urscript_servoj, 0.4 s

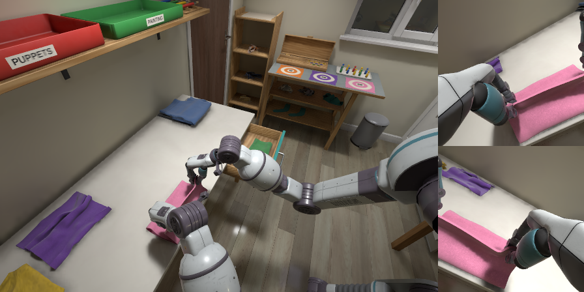R joints 45 13 -10 110 13 -87 18, 756 -169 903, 7 11 -99, 100 -1 7, 0, tips 20 48 154, 31 66 156, 4 62 154. L joints 53 16 -30 107 13 -87 36, 758 47 903, 6 -11 -99, -100 1 -6, 0, tips 20 -46 153, 31 -64 154, 6 -63 154. Torso joints 480. Base. Camera 462 324 1649, 26 -68 -68, -92 -39 4
servoj([0.7913, 0.2290, -0.1794, 1.9125, 0.2340, -1.5239, 0.3179]) # right
rq_move(255) # right
set_thumb([0.020, 0.048, 0.154]) # right
set_index([0.031, 0.066, 0.156]) # right
set_middle([0.004, 0.062, 0.154]) # right
servoj([0.9248, 0.2769, -0.5188, 1.8692, 0.2200, -1.5146, 0.6207]) # left
rq_move(255) # left
set_thumb([0.020, -0.046, 0.153]) # left
set_index([0.031, -0.064, 0.154]) # left
set_middle([0.006, -0.063, 0.154]) # left
set_torso([0.480])
set_base([0.000, 0.000, 0.0000])

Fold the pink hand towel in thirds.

servoj([0.9769, 0.2184, -0.2246, 1.6181, 0.3222, -1.6665, 0.3183]) # right
set_thumb([0.026, 0.088, 0.135]) # right
set_index([0.028, 0.038, 0.142]) # right
set_middle([0.007, 0.050, 0.147]) # right
servoj([1.0757, 0.2096, -0.5067, 1.5731, 0.3716, -1.6228, 0.5590]) # left
set_thumb([0.026, -0.083, 0.137]) # left
set_index([0.029, -0.041, 0.143]) # left
set_middle([0.007, -0.050, 0.148]) # left
set_base([0.000, 0.000, -0.0001])
